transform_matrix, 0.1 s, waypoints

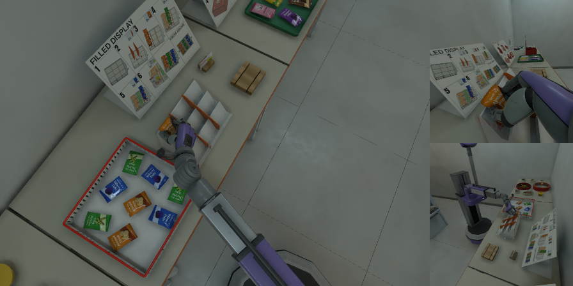R 862 -15 129, 74 20 -64, 38 -91 16, 24, tips 18 28 122, 20 69 123, 4 66 123, -9 32 78, -18 32 70. Base. Camera 446 114 1097, 27 -21 -94, -60 -80 1
matrix: 0.555 0.376 0.742 0.862 0.356 -0.914 0.196 -0.015 0.752 0.155 -0.640 0.129; gripper: 0.024; thumb: 0.018 0.028 0.122; index: 0.020 0.069 0.123; middle: 0.004 0.066 0.123; ring: -0.009 0.032 0.078; little: -0.018 0.032 0.070
base: 0.000 0.000 0.000

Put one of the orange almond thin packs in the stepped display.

matrix: 0.558 0.384 0.736 0.861 0.363 -0.910 0.200 -0.016 0.746 0.155 -0.647 0.125; gripper: 0.022; thumb: 0.018 0.030 0.122; index: 0.020 0.068 0.122; middle: 0.004 0.065 0.123; ring: -0.009 0.031 0.078; little: -0.017 0.032 0.070
base: 0.000 0.001 0.000
